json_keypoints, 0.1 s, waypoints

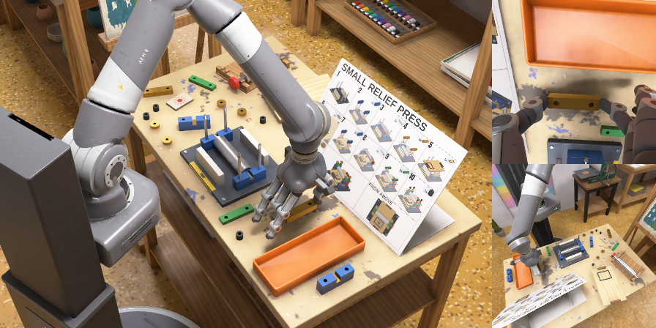R 406 -301 58, 0 0 -100, -93 37 0, 84, tips 0 -55 176, 30 106 171, 0 52 178, -30 106 170. Base. Camera -557 -835 1305, 57 41 -71, 58 -81 0
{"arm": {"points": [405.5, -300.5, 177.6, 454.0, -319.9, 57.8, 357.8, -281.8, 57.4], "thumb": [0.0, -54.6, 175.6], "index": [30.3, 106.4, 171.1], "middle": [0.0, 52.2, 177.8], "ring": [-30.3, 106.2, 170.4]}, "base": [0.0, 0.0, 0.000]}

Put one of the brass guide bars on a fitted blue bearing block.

{"arm": {"points": [409.9, -274.7, 226.5, 452.0, -290.7, 106.5, 368.5, -258.0, 106.4], "thumb": [0.0, -32.5, 172.8], "index": [30.3, 103.4, 172.1], "middle": [0.0, 20.5, 171.9], "ring": [-30.3, 98.2, 175.3]}, "base": [0.0, 0.0, 0.001]}
